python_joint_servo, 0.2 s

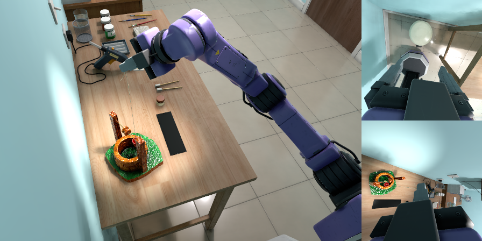R joints 131 62 93 68 19 117 100, 551 -595 450, 56 -52 -64, 29 -61 74, 0. L joints 141 -9 45 70 6 -91 73, 499 -54 192, 0 0 -100, 0 -100 0, 94. Torso joints 582. Camera 616 -86 881, -25 -57 -79, -94 33 5
right.servo_j([2.288, 1.090, 1.617, 1.186, 0.330, 2.035, 1.741])
right.gripper.move(0.000)
left.servo_j([2.465, -0.160, 0.778, 1.224, 0.098, -1.584, 1.283])
left.gripper.move(0.094)
torso.move(0.582)

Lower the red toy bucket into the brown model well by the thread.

right.servo_j([2.273, 1.055, 1.618, 1.170, 0.333, 2.029, 1.769])
